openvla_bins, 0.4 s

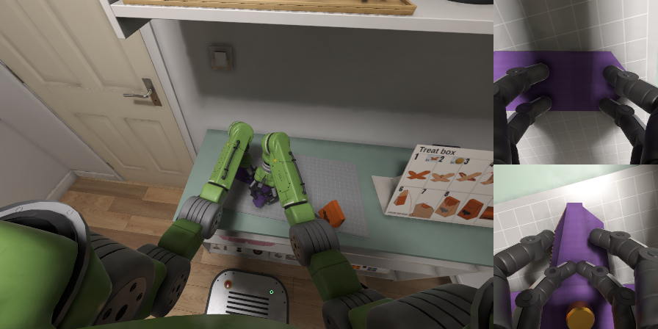R 63 131 753, -13 79 60, -91 -34 24, 32, tips 18 -27 147, 18 21 147, -18 7 148, -18 -7 148. L -21 37 841, 0 58 81, -90 -36 26, 50, tips 18 33 147, 18 -33 146, -18 -33 147, -18 33 146. Base. Camera 1523, 0 -59 -81

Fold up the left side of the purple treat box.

127 128 127 163 141 118 44 128 128 128 128 123 128 128 128 128 128 128 128 128 128 128 128 128 128 101 128 128 128 128 128 128 128 128 128 128 128 128 128 128 128
